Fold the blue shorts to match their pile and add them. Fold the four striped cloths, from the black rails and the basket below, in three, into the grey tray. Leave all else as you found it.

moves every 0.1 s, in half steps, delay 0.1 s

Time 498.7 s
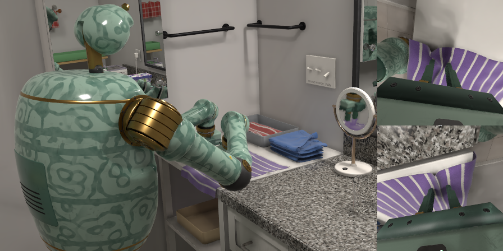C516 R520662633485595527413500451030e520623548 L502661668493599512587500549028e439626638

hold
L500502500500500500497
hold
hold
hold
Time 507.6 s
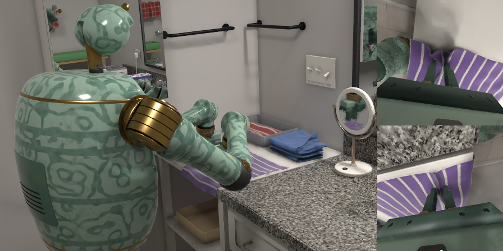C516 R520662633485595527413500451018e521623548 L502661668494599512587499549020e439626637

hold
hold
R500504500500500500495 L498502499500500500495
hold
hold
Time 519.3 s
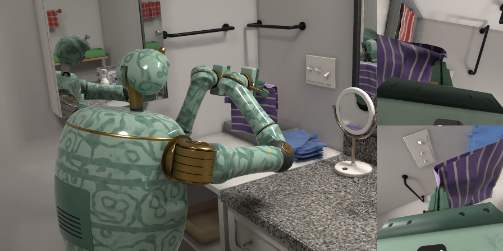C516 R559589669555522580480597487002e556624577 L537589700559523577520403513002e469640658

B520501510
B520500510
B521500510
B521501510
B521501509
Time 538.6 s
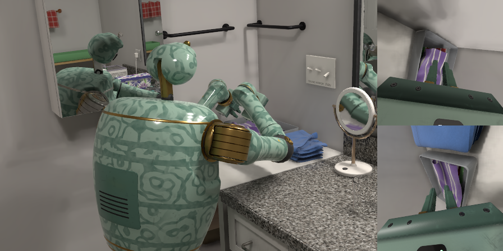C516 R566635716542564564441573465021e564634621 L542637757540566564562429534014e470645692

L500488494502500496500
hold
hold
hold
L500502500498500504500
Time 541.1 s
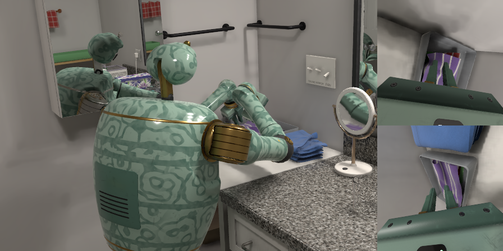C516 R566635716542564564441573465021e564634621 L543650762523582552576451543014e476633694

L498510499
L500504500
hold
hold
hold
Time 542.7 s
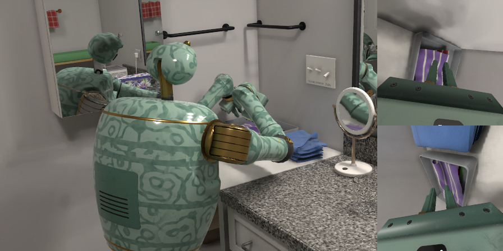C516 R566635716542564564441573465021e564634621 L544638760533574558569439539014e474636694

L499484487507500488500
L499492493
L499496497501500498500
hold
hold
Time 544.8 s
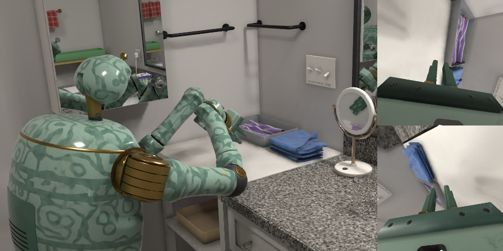C516 R536635653553564556436573476021e517634559 L521634697550567555568431524014e440641646

hold
hold
hold
hold
hold
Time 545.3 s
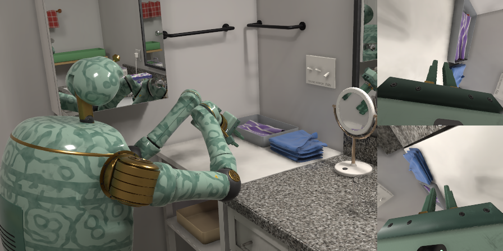C516 R534636649553564555436573477021e513634555 L519635693550567554568431523014e437641642

hold
hold
R501496498
R508484497508502497500e510494491
R520464493518502494500e528484475
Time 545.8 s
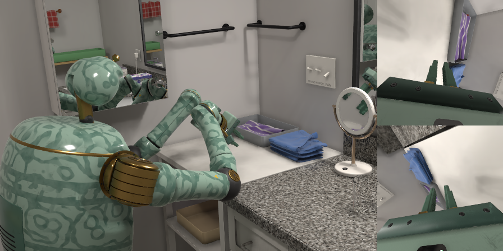C516 R534635648553564555436573477021e514634555 L519634693550567554568431523014e437641642

R530446486525502491500e545474460
R534430480534500490500e556462443
R534420471539496490500e562452424
R525420461540492493500e561446411
R516430450539488495500e557442400
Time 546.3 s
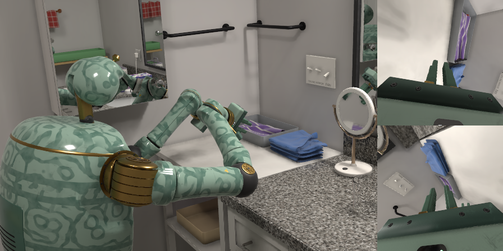C516 R542620644558543569442581498021e526625542 L519634693550567554568431523014e437641642

R508444445533484499500e547442392
R499458441526480504500e533448395
R491470442521482507500e522454401
R487484447516484509500e511464416
R488490460510488508500e506474440
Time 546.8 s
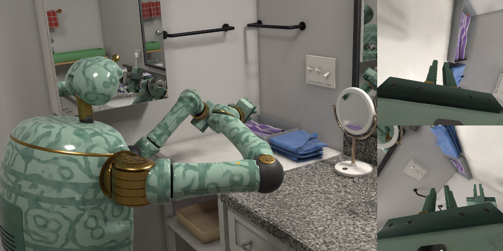C516 R544606630548520586440579515021e537611515 L519634692550567554568431523014e437641642

R493496475507492505500e502486464
hold
hold
hold
R498498499
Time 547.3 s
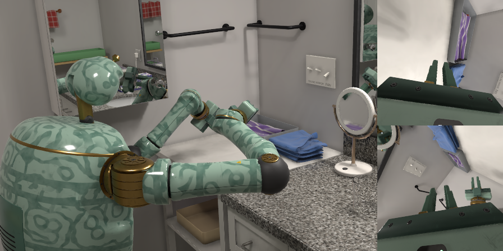C516 R543605624541517589436576515021e538607506 L519634692550567554568431523014e437641642

L498498499
L485502494499500497500
L470508488498500495503
L455516483497500492500
R498498499 L442522478495498491506
L434528477496498490500
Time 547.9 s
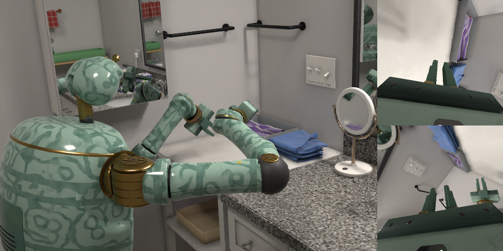C516 R543605624541517589436576515021e538607506 L512637690553566553565428524014e433648641

L428532475494500489505
L426534474494500489500
L429534477494498489503
L427538478499502493500
L427538478504510500503
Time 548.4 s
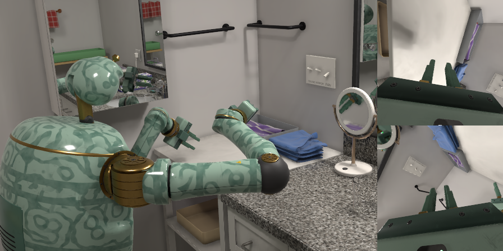C516 R543605624541517589436576515021e538607506 L493646683560562550557422528026e419665635

L420540480511516505500
L417542481516520509503
L422544485518520510500
L436548488516520509503e392518490
L453554493518520510500e401510487
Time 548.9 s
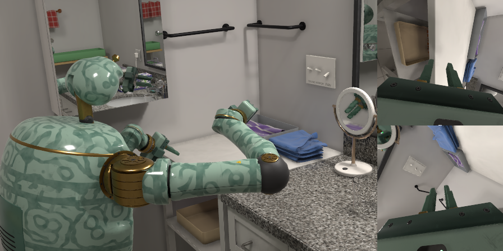C516 R542605624541517589436576515021e538607506 L472657678565559548564423508036e392676632

L469558496520520510503e413504490
L478566500521518511500e423500487
L484574502523516512500
L488578502524516510500
L490582502524516510504
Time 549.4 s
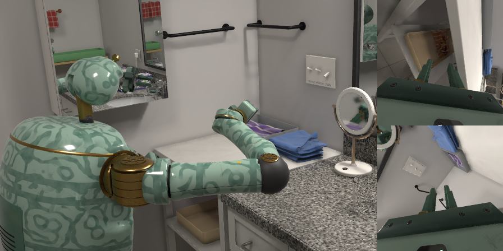C516 R543605624541517589436576515021e538607506 L465676678567556548571432482038e369678629

L492584503522514509500
L493580506522514509500e470496488
L502580512520512508500
L510582517518510508500
L517578522518510508500
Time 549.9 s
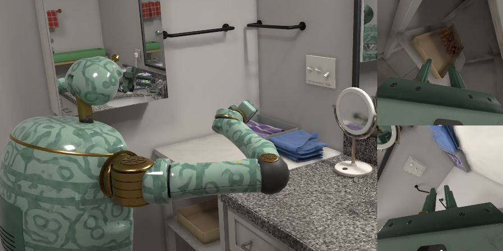C516 R542605624541517589436576515021e538607506 L465699680568552551573444460042e359676626

L524574525518510510500
L530562528518510510500
L533550531517512511500
L533536531513510510500
L528520527510506506500
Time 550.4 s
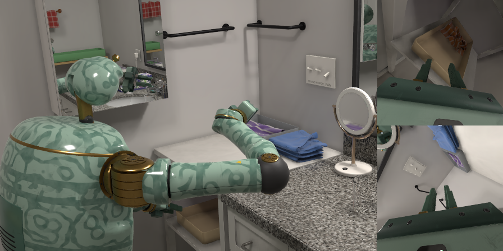C516 R543605624542517589436576515021e538607506 L472716688569550552572460443042e367676630

L518508514505504504500
hold
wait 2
L500500500
L500498500
R498498499 Le500506494
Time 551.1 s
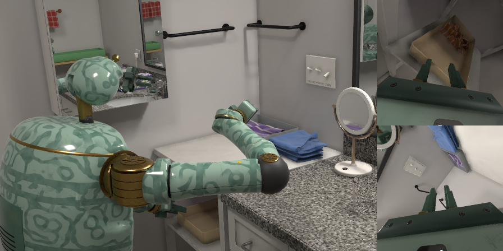C516 R543605624541517589436576515021e538607506 L475718691569550552572463441042e372676633

R498496499
Re504504502 Le496514500
Re507508503 Le493518506
Re507512503 L500498500e492520508
R499494497e507510503 Le492522510
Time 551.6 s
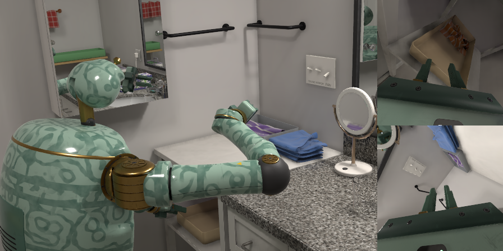C516 R542605624541517589436576515021e538608506 L475719691569551552572463441042e371679633

Re509512504 Le491524511
Re510514506 Le491528511
Re511516509 L499496502e493530512
Re511518509 Le492532514
Re511518509 Le494534515
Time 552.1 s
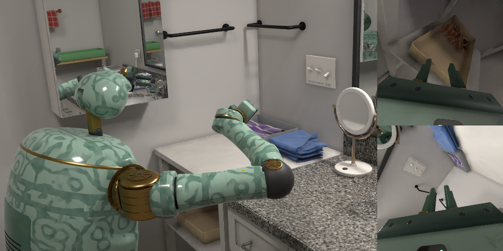C516 R543604624541517589436575515021e541612508 L475718691569551552572463441042e369686636

Re511518509 Le494534515
Re511518511 Le496532516
R496498498e511520511 Le496534516
Re511520511 Le498534516
Re511520511 Le498534516
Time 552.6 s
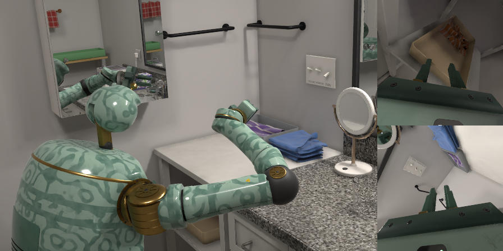C516 R542604624541517589436575515021e544617510 L475718691569551552572463441042e368695640

Re510518513 L500498500e500534515
Re510518513 Le500534515
R498500499e510518513 Le501532518
Re510518513 Le501532518
Re510518513 Le504532517
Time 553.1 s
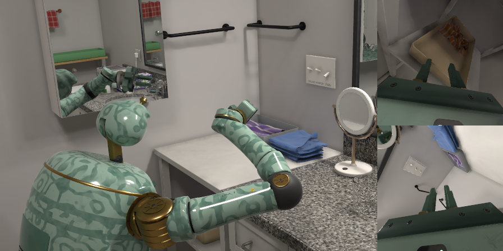C516 R542604624541517589436575515021e547623514 L475718691569551552572463441042e368704645

R501500498e510518513 Le504532517
Re508518512 L500500500e504532517
Re507516514 Le506532518
Re507514514 Le506530516
R498500499e504512510 L499500502e505522513
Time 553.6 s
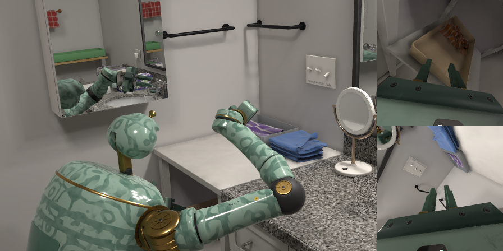C516 R543604624541517589436575515021e549627517 L475718691569550552572463441042e369713650

Re503508508 Le503516508
hold
R500500500e502506505 L499502497e501508503
Le501506503
L500502500
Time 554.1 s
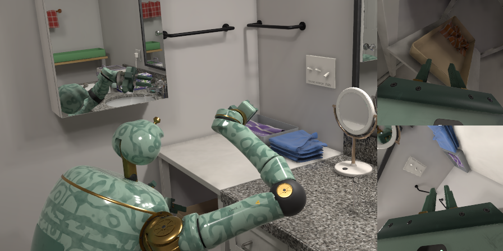C516 R542604624541517589436575515021e550630519 L475718691569550552572463441042e370717652

hold
hold
hold
L508500506502500501500
L520502515503502503500
